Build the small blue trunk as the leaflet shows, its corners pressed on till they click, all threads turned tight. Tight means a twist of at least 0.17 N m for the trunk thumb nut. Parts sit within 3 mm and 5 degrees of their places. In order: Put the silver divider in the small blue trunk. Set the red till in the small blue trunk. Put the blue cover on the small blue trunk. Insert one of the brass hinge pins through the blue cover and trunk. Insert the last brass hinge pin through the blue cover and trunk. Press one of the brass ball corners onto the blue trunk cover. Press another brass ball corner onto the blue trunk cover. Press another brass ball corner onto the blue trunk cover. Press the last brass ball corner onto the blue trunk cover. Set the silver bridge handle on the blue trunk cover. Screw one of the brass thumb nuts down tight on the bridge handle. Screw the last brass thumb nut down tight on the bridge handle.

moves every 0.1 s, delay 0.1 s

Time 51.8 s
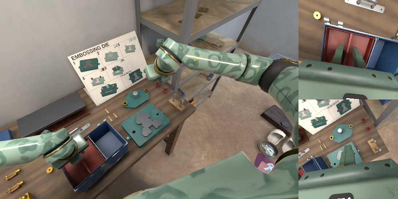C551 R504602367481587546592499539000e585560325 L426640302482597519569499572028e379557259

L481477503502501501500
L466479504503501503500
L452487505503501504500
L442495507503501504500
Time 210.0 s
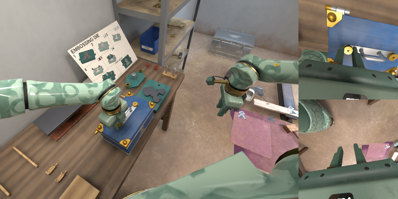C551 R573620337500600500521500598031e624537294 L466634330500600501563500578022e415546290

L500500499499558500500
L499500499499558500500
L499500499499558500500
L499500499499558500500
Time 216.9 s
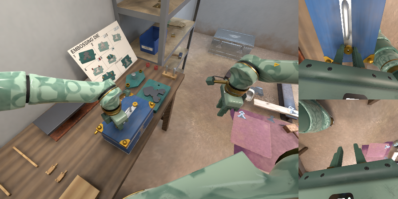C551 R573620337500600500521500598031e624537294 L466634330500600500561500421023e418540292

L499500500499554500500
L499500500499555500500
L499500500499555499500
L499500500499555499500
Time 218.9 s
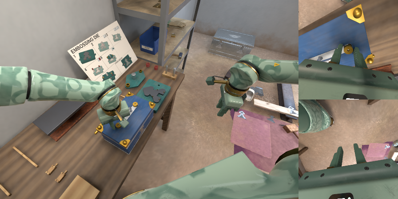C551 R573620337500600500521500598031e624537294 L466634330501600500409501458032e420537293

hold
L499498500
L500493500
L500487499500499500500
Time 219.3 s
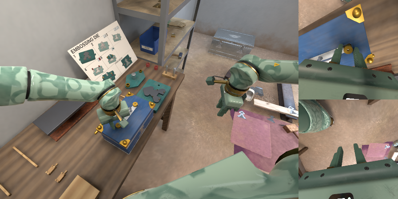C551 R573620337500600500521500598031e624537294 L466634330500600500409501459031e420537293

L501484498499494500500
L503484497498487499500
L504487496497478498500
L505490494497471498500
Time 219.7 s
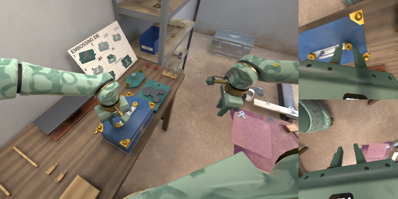C551 R573620337500600500521500598031e624537294 L467627329502600499415501447031e419533292

L507493494497466497500
L508495493497462496503
L508495493497462495500
L508495494498462495500
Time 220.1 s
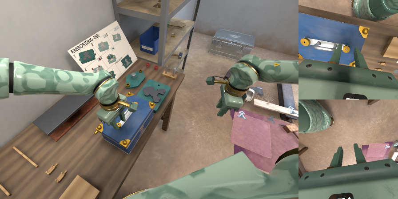C551 R573620337500600500521500598031e624537294 L470625326508600496454501411034e416532291

L508495494499461494500
L507496494499461494500
L508495495500462494500
L508495495501462495500
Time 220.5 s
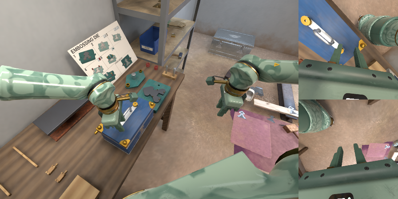C551 R573620337500600500521500598031e624537294 L473623324518598502510500400034e410533289

L507495495502461495500
L506495496503461495503
L506495496504461495500
L506495496504461496500
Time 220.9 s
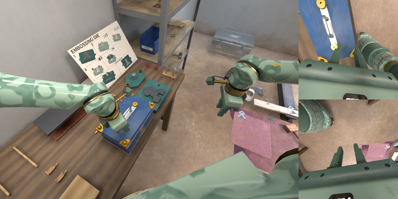C551 R573620337500600500521500598031e624537294 L476620323520596517563501422037e406533287

L505495497504461497500
L505495496505461498500
L504495496506461498500e516504507
L503494496506461499500
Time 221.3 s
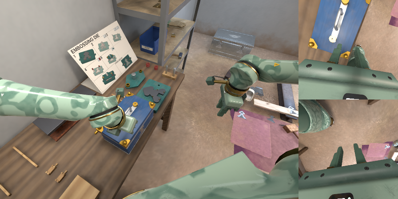C551 R573620337500600500521500598031e624537294 L478618321510594533595500470037e408536288

L502494496506461500500
L502495495506461501503
L502495494506462502500e536496511
L502494493505462503500e538491510
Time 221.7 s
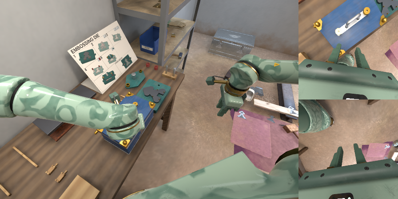C551 R573620337500600500521500598031e624537294 L479616319488591541596500528040e417537292

L501494494505466503500e534494507
L501495494504472503500
L500497495502480502500
L500498497501488501500
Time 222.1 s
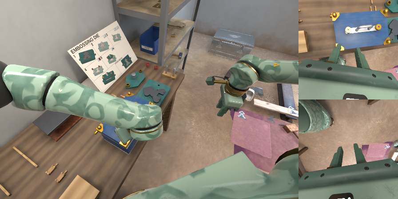C551 R573620337500600500521500598031e624537294 L479614316466587536573500568040e431535295

L500499499501494501500
hold
hold
hold
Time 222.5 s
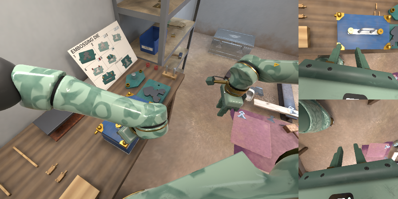C551 R573620337500600500521500598031e624537294 L479614316463587533567500574040e434536295

hold
hold
hold
hold
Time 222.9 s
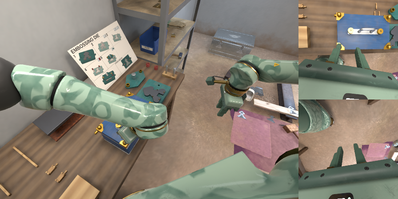C551 R573620337500600500521500598031e624537294 L480614316463587533567500574040e434536295

hold
hold
hold
hold
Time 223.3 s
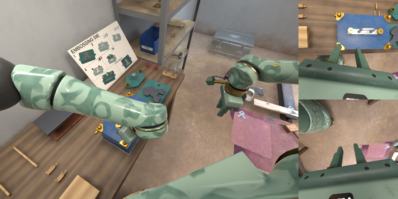C551 R573620337500600500521500598031e624537294 L480614316463587533567500574040e434536295

done
